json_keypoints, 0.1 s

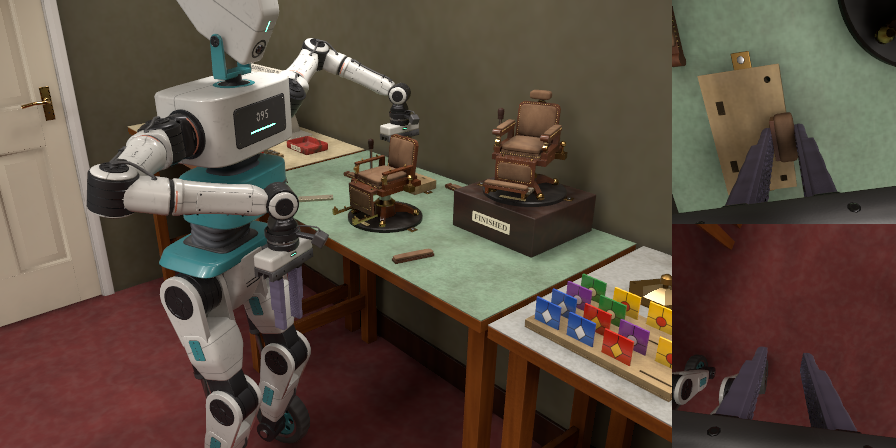R 406 -303 53, 0 0 -100, -8 -100 0, 40. L 229 610 58, 0 0 -100, -40 -92 0, 25. Base. Camera 1087 -1219 753, -48 78 -40, 86 51 -4
{"right": {"points": [406.9, -302.8, 173.0, 408.7, -272.6, 53.0, 404.1, -332.4, 52.9]}, "left": {"points": [228.9, 609.9, 178.3, 220.3, 589.4, 58.3, 238.2, 630.3, 58.3]}, "base": [0.0, 0.0, 0.000]}

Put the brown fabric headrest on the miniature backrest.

{"left": {"points": [228.5, 609.9, 181.8, 224.7, 600.8, 61.8, 232.7, 619.1, 61.8]}}
